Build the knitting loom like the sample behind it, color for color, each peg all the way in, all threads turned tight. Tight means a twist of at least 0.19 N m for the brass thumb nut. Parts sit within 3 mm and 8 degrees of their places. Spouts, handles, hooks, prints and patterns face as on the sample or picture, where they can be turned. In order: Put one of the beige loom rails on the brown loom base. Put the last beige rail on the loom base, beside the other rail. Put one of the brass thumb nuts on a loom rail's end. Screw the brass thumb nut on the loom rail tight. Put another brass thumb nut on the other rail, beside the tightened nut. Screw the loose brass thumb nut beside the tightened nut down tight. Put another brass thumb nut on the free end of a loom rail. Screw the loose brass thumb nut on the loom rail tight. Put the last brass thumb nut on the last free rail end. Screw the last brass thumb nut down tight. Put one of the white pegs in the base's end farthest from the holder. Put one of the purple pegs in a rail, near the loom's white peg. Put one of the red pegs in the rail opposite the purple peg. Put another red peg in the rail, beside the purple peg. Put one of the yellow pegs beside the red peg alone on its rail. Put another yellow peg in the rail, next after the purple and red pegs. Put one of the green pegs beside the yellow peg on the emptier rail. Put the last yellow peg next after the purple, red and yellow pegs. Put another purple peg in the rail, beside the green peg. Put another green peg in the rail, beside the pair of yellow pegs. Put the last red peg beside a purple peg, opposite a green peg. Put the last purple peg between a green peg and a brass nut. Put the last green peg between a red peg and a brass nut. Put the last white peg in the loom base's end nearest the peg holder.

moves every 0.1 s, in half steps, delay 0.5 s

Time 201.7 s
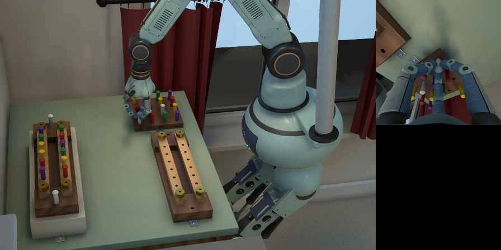C537 R476776634499600500440499580007t500489646i511506646m491505646e530646636

R539492403498482500500
R541494405498484500500
R541494405498484498500
R541494405500484498500
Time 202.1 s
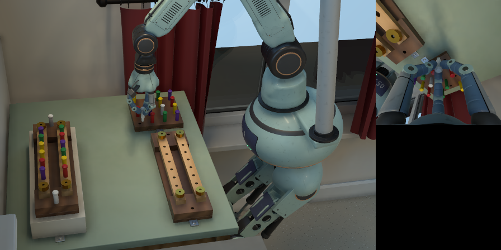C537 R480766625499600500436499577007t500489646i511506646m491505646e538640634

R539494403500484500500m515491491
R539494403498482500500
R541496407498482498500
R541496407498484498500
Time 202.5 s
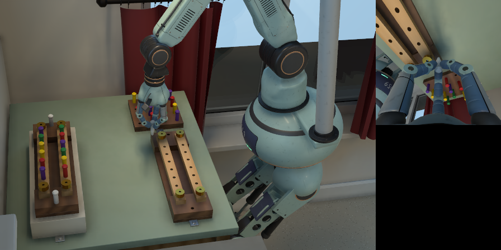C537 R488764604499600500427499568007t500489646i511506646m491505646e543638628

R539494403498484500500
R539494405498484500500
R541494407500484498500
R539494405500484498500
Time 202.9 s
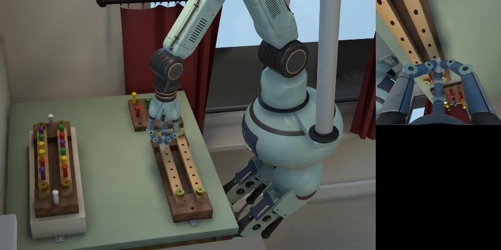C537 R497763583499600500418499558007t500489646i511506646m491505646e545638621

R539496405498484500500
R539498409498484500500
R537502415498484500500
R528512433498488500500
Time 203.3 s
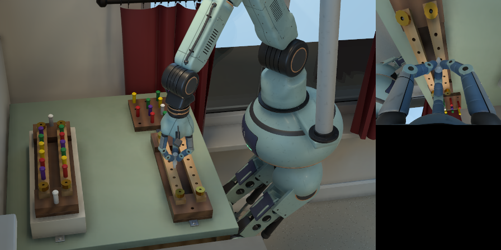C537 R505762565499600500413499549007t500489646i511506646m491505646e547640612

R518518453498492500500
R509520476
R504518492
R500512498
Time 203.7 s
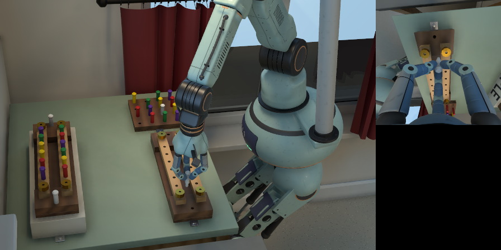C537 R514761542499600500407499536007t500489646i511506646m491505646e548644602

R500506500
hold
R500502502
hold
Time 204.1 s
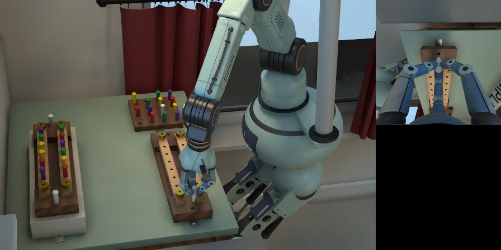C537 R518764533499600500405499532007t500489646i511506646m491505646e548648595

hold
R500508500
R498518500
R498520500
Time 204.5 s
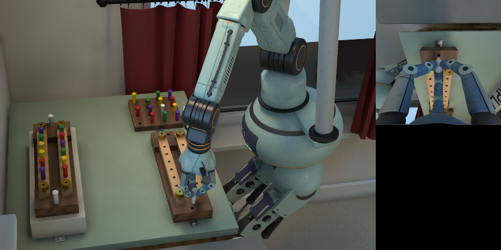C537 R518766533499600499405499532007t500489646i511506646m491505646e548649594

R498516500
R500514502
R500512500
hold
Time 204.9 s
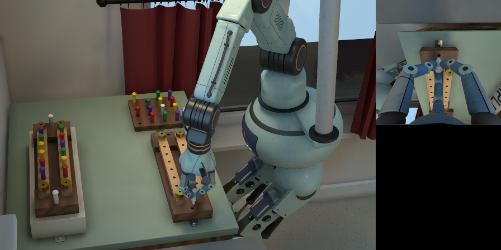C537 R518766533499600499405499532007t500489646i511506646m491505646e548649594

Rt500512493i486490491m515492491
hold
hold
R500502500
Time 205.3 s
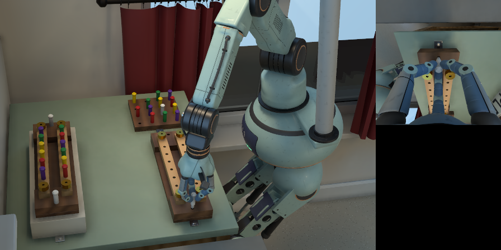C537 R518771533499600500405499532007t500489646i511506646m491505646e547651592

R500506500
R500510500
R500512500
R502514502
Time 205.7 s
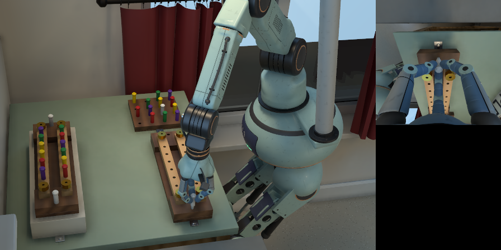C537 R517771533499600499405499532007t500489646i511506646m491506646e546652592

R502516502
R500516500
R500512500
hold
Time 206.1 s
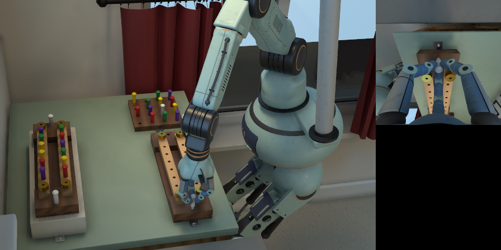C537 R517772533499600499405499532007t500489646i511506646m491506646e546652592

hold
R500510500
R500514500
R500516502
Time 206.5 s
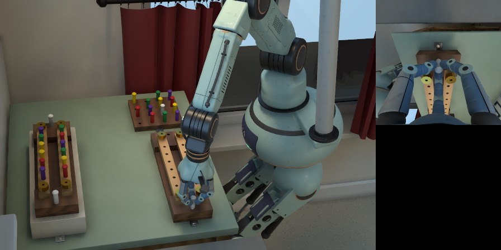C537 R517773533499600499405499532007t500489645i511506646m491506646e546653591

R500516502
R500514500
hold
hold
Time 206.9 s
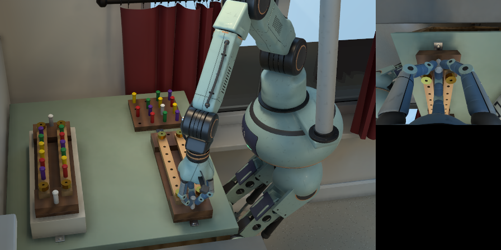C537 R517774533499600499405499532007t500489645i511506646m491506646e546653591

R502510500t500506497i492495496m507495496
R502506500t500501500i499500500m501500500
R500506500t500498500i502501500m498501500
R500502500t500496500i503502500m497502500
R500488500t500493500i506503500m493504500
R500470504t500493500i506503500m492504500
R497454520i504502500m495502500
